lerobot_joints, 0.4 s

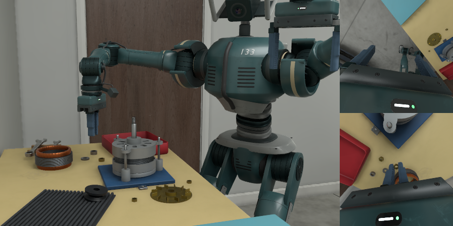R joints 105 63 -110 106 -85 82 -72, 443 -315 120, 0 0 -100, 92 40 0, 12. L joints 141 52 -122 83 -62 104 -154, 455 352 356, 0 0 -100, 0 -100 0, 110. Torso joints 355. Base. Camera 1206 612 381, -77 -61 -17, -62 78 1
{"right_j1.pos": 105.3, "right_j2.pos": 62.9, "right_j3.pos": -109.6, "right_j4.pos": 105.5, "right_j5.pos": -85.0, "right_j6.pos": 82.2, "right_j7.pos": -72.3, "right_grip.pos": 11, "left_j1.pos": 141.0, "left_j2.pos": 51.9, "left_j3.pos": -122.1, "left_j4.pos": 83.0, "left_j5.pos": -62.1, "left_j6.pos": 103.9, "left_j7.pos": -154.1, "left_grip.pos": 100, "t1.pos": 355.5, "forward.pos": 0.0, "left.pos": 0.0, "turn_left.pos": 0.0}

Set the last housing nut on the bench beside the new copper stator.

{"right_j1.pos": 102.2, "right_j2.pos": 63.7, "right_j3.pos": -113.2, "right_j4.pos": 101.9, "right_j5.pos": -87.5, "right_j6.pos": 76.4, "right_j7.pos": -34.0, "right_grip.pos": 0, "left_j1.pos": 141.0, "left_j2.pos": 51.9, "left_j3.pos": -122.1, "left_j4.pos": 83.0, "left_j5.pos": -62.1, "left_j6.pos": 103.9, "left_j7.pos": -154.1, "left_grip.pos": 100, "t1.pos": 355.8, "forward.pos": -0.1, "left.pos": 0.0, "turn_left.pos": 0.0}
